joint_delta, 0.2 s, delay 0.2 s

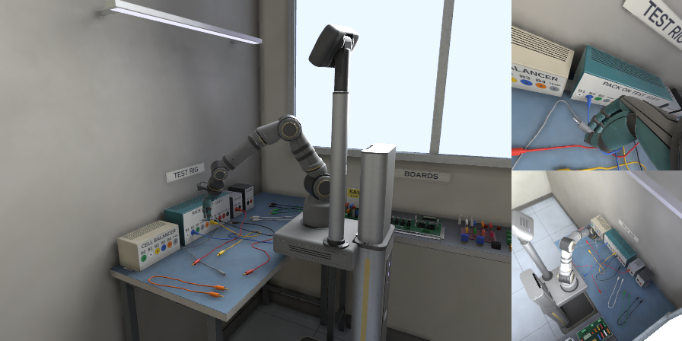R joints -44 22 -14 106 -19 39 82, 458 218 142, -15 26 -95, 81 -52 -27, 5, tips 12 30 104, 18 47 106, 4 47 105. Torso joints 578. Base. Camera -375 1207 625, 50 -83 -22, -86 -51 -2

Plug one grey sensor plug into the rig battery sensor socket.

R453580417439478574743495t502514496i499491497m500497499 B500500500
